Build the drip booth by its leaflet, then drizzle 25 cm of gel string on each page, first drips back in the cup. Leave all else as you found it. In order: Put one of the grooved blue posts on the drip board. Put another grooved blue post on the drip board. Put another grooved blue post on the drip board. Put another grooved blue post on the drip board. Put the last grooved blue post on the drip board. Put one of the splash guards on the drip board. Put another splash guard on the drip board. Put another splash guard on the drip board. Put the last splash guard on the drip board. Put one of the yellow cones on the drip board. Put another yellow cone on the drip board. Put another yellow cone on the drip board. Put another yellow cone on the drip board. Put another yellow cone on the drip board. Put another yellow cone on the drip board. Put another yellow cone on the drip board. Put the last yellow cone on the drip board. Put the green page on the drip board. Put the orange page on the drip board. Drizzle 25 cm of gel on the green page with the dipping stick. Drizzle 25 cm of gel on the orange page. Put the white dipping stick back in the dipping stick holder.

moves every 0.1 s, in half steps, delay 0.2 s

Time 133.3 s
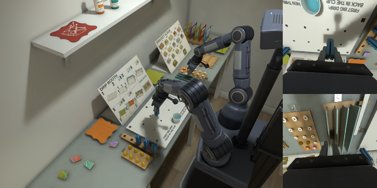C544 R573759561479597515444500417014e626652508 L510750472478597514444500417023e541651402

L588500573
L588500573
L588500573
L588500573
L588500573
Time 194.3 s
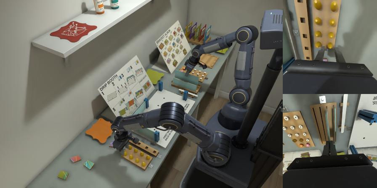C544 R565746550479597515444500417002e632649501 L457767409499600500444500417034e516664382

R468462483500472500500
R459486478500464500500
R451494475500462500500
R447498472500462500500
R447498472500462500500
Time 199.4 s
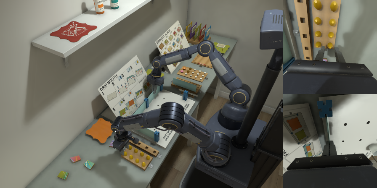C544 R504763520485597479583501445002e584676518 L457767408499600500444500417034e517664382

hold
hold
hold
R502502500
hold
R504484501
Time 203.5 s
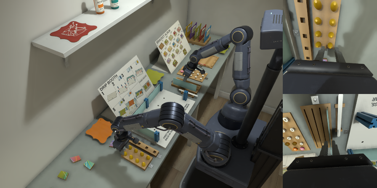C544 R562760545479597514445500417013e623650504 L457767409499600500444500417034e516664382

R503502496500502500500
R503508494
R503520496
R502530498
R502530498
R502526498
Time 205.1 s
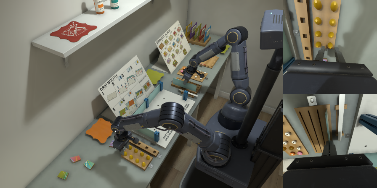C544 R562767545479597515444500417002e618652506 L457767409499600500444500417034e516664382

R502456498
R500430500
R500414500
R502402500
R499402496
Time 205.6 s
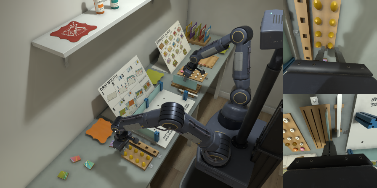C544 R562755545479597515444500417002e626649502 L457767409499600500444500417034e516664382

R478414483
R455438465
R434466452
R425488445
R425498443
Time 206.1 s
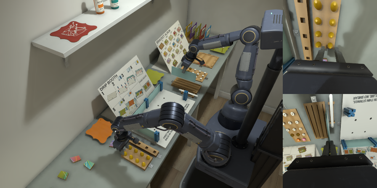C544 R554736539479597515444500417002e630648497 L457767409499600500444500417034e516664382

R433498446
R453504463
R469510475
R487512490
R497512495
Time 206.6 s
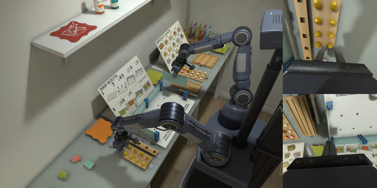C544 R539737528479597515444500417002e620648497 L457767409499600500444500417034e516664382

R502510500
R504508501
hold
hold
hold
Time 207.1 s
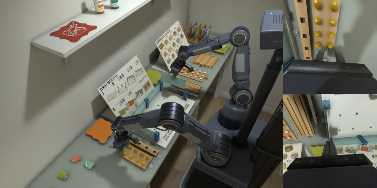C544 R538739527479597514444500417002e618648498 L457767409499600500444500417034e516664382

R504510499
R505518497
R504518499
R502512498
R502510500
R502512500
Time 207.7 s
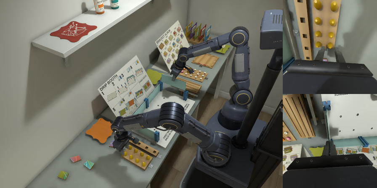C544 R539743527479597515444500417002e617649498 L457767409499600500444500417034e516664382

R502518500
R502524498
R502534498
R504542501
R504546501
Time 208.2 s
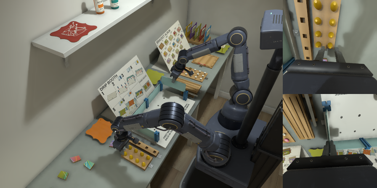C544 R538748527479597514444500417002e614650499 L457767409499600500444500417034e516664382

R502544500
R502546498
R502542500
R502532500
R502520498
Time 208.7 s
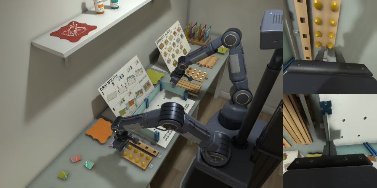C544 R539760527479597514444500417002e607652501 L457767409499600500444500417034e516664382

R502510498
hold
hold
L500510500
L500520498
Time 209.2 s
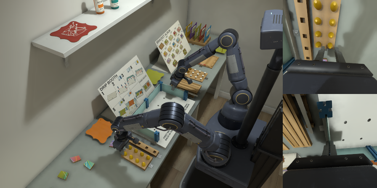C544 R539764527479597515444500417002e605653501 L457767408499600500444500417034e516664382

L500528498500500498500
L502530498
L502530500
L502526500
L502514500
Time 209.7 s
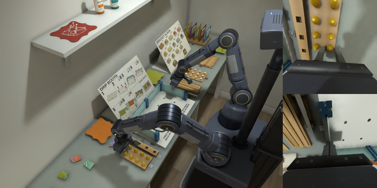C544 R539764527479597515444500417002e605653501 L457775408501600500444500417034e513668383

hold
hold
L502498500500500502466
hold
hold
hold
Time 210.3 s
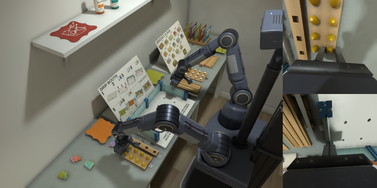C544 R539764527479597515444500417002e605653501 L457777408500600500444500417034e512668384

hold
hold
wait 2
R502502500500500500514 L502474500
L502446500
L503416505
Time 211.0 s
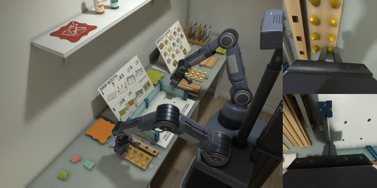C544 R539764527479597515444500417002e605653501 L457776408500600500444500417020e513668383

L508404511
L521406535
L538422560
L551452582
L557478593
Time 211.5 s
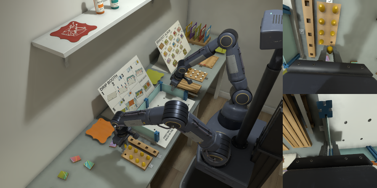C544 R539764527479597515444500417016e605653501 L459755413499600500444500417020e523659382

L559496597
R502494498 L559498597
R502474498 L561500598
R504452503 L559498595
R518436517498500498500 L561500598
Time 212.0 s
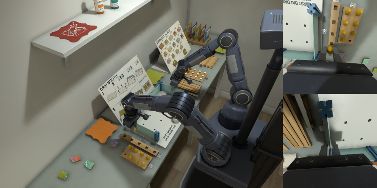C544 R539763527479597515444500417016e606652501 L474751438500600500444499417020e526657391

R540438534495500493500 L558498599
R565454556492500489500 L560500600
R579478568490500486500 L559500597
R584488575490500484500 L557500595
R586488577490500484500 L559498597
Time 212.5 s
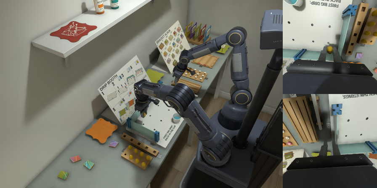C544 R548750535484598510444500417016e619650502 L489751463500600500444499417020e528658405

R584488575490500484500 L560498600
R577490568490500486500 L559500597
R561492551494500489500 L559500595
R542494534495500491500 L557500595
R522496515 L557498593
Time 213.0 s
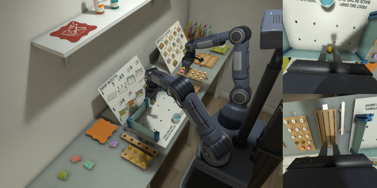C544 R569747555497600501444499417016e622652507 L504751489500600500444499417020e532664423

L559500595
L552508586
L544518573
L531532551
R500498498 L518542527
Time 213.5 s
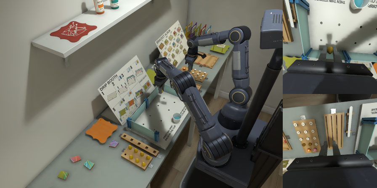C544 R573747558500600499444499417016e622652508 L519752513500600499444499417020e539674441

L507550509
L504552503
L500548498
L501544496
L498528498
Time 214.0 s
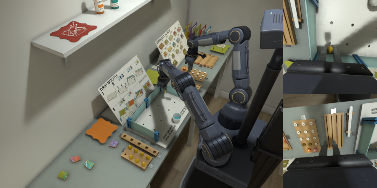C544 R573747558500600500444499417016e622652508 L523764519500600500444500417020e539680447

L500520498
L500510498
L501506496
hold
hold
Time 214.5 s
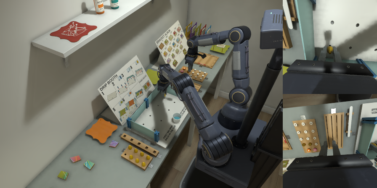C544 R573747558500600500444499417016e622652508 L522771519500600500444500417020e539682448

hold
hold
hold
R499498496 L499498496
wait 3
L500504498
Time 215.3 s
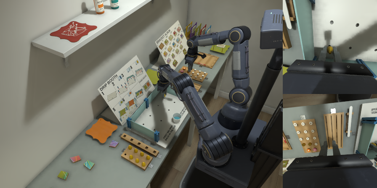C544 R573747558500600500444499417016e622652508 L522771519500600500444500417020e538682448

L502510498500502500500
L500512498
L500508498
L501510496
L503512496
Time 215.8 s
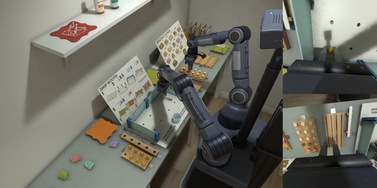C544 R573747558500600500444499417016e622652508 L522773519500600500444500417020e538683448

L501516496
L499520496
L499514496
L499504496500500500500
hold
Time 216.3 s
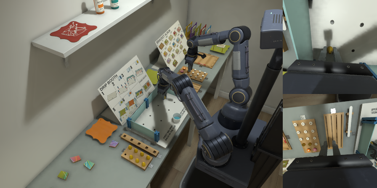C544 R573747558500600500444499417016e622652508 L522777519500600500444500417020e538685449

R500498498
L499504496500500500514
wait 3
L500500498
hold
L501496496
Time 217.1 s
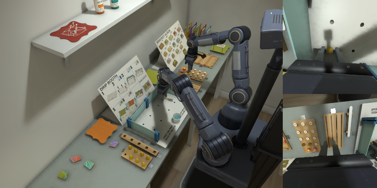C544 R573747558500600500444499417016e622653508 L522777519500600500443500417034e538685449

L501474496
L500446498
L500414500
L501400496
L491404478
L476420456
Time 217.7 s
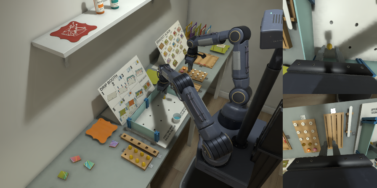C544 R573747558500600500444499417016e622652508 L522765519500600501444500417034e539679446

L458456425e472456439
L449486406
L444500399
L442500395
L442500397
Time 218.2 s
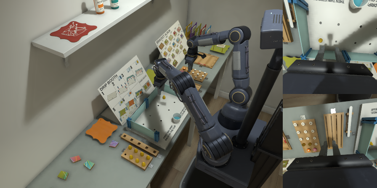C544 R573747558500600499444499417016e622653508 L513752503500600501443501418034e534667429

L442500395
L444502399
L442502397
L440500396
L440500394
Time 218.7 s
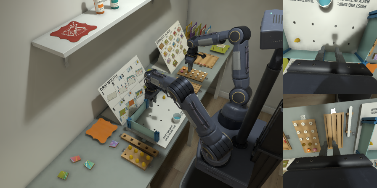C544 R573747558500600499444499417016e622653508 L498752477500600501443501418034e529660411

L442500397
L444502397
L444502399
L442500397
L444500399
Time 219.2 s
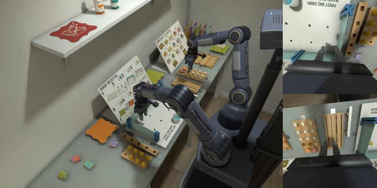C544 R573747558500600499444499417016e622653508 L482753450500600501443501418034e526658395

L446502401
L447508405
L452518414
L466530439
L479542461
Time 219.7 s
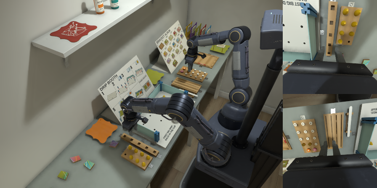C544 R573747558500600500444499417016e622653508 L467754425500600501444501417034e524659385

L492544483
L497542492
L499530496
L500518498
L502510498
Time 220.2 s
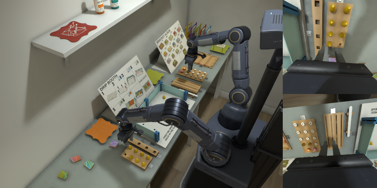C544 R573747558500600500444500417016e622653508 L463765418500600500444501417034e519662385

L502506498
hold
hold
L502500500
hold
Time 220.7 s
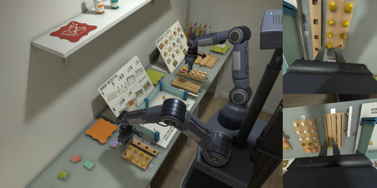C544 R573747558500600500444500417016e622653508 L463767418500600500444500417034e518663385

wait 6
L504508501500498500500
L504518503
L504528503
L502532500
L502530498
L502526498
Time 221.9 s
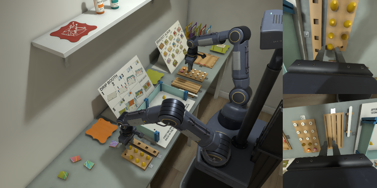C544 R573747558500600500444500417016e622653508 L463772418500600500444500417034e516665387

L500514498
hold
hold
L502498500500500500466
hold
